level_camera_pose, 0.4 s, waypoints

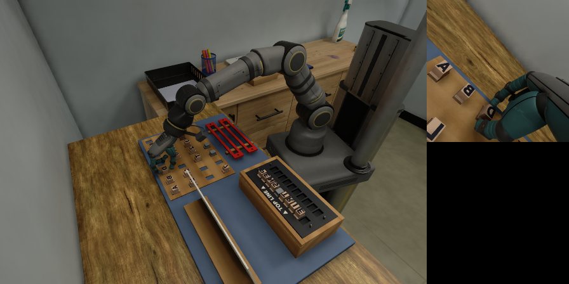R -149 511 482, 0 100 0, -88 0 -47, 10, tips 19 20 105, 18 58 105, 4 28 69. Base. Camera 550, -1 65 76, 100 1 0
R463628370500600500412500453010t500500500i500500500m500500500 B500500500

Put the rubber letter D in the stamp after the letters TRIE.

R463628370500600500412500453000t500506500i500494500
